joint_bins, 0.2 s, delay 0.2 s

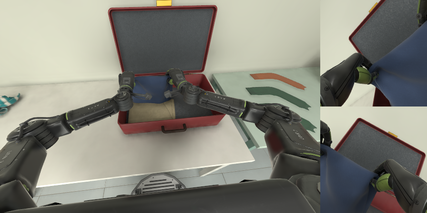R joints 59 42 -77 101 -16 -42 95, 629 -102 196, 66 28 -70, 71 7 70, 0, tips 16 46 121, 18 62 126, 4 58 125, -12 54 120, -28 55 109. L joints 59 32 -78 102 -17 -67 81, 629 100 196, 70 6 -71, -71 6 -70, 0, tips 20 -43 123, 16 -60 126, 4 -56 125, -12 -51 121, -27 -53 109. Torso joints 413. Base. Head -6 52. Camera 99 -8 616, 62 -6 -79, -10 -100 0

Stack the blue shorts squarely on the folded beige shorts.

123 131 129 137 126 121 128 0 128 128 128 128 128 128 128 128 128 128 128 128 128 128 128 123 131 127 136 126 123 127 0 128 128 128 128 128 128 128 128 128 128 128 128 128 128 128 128 128 128 128 128 128
